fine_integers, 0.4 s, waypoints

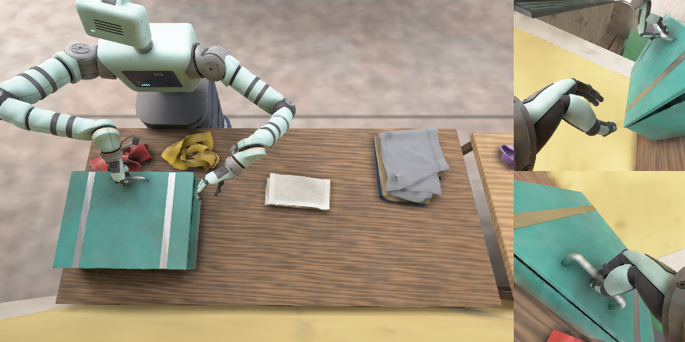R 492 -71 180, 0 0 -100, 100 1 0, 0, tips 13 35 103, 18 40 105, 4 36 101. L 573 240 282, 56 -32 -77, -32 76 -56, 44, tips 13 -11 104, 17 -67 105, 4 -68 105. Base. Camera 791 403 1135, -33 -1 -94, -1 100 -1
49230,-7121,18047,-22151,-22269,60,0,1283,3527,10282,1821,4013,10482,405,3595,10134,57334,24003,28176,-6665,24800,-6622,4370,1276,-1139,10437,1747,-6733,10539,391,-6807,10507,0,0,0

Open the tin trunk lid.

49641,-7061,19162,-22118,-22289,66,0,1740,6300,8672,1424,1819,9154,452,3137,9830,57395,23998,28144,-6666,24805,-6620,4369,1296,-1140,10440,1744,-6752,10540,389,-6833,10505,-2,3,1
